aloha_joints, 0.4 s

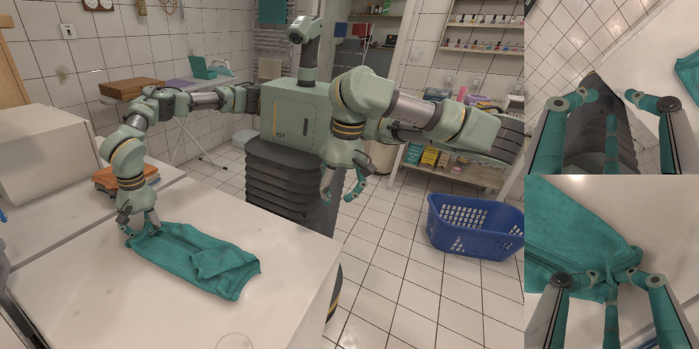R joints 98 20 -104 64 -109 101 -87, 618 -151 865, 0 0 -100, 14 -99 0, 13, tips 0 -17 143, 12 7 142, -11 6 142. L joints 111 55 -83 123 -113 130 14, 373 257 1010, 0 0 -100, 98 -17 0, 44, tips 0 30 147, 26 -15 147, -26 -15 146. Torso joints 259. Base. Camera 905 396 1368, -73 -46 -51, -55 83 2
[1.945, 0.968, -1.452, 2.143, -1.972, 2.263, 0.246, 0.31, 0.000, 0.030, 0.147, 0.026, -0.015, 0.147, -0.026, -0.015, 0.146, 1.718, 0.356, -1.815, 1.120, -1.902, 1.756, -1.515, 0.09, 0.000, -0.017, 0.143, 0.012, 0.007, 0.142, -0.011, 0.006, 0.142, 0.259, 0.000, 0.000, 0.000]

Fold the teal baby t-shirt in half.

[1.946, 0.968, -1.452, 2.142, -1.972, 2.263, 0.245, 0.31, 0.000, 0.030, 0.147, 0.026, -0.015, 0.147, -0.026, -0.014, 0.146, 1.714, 0.349, -1.817, 1.124, -1.906, 1.754, -1.503, 0.02, 0.000, 0.003, 0.133, -0.011, -0.006, 0.126, 0.012, -0.007, 0.126, 0.258, 0.000, 0.000, 0.000]
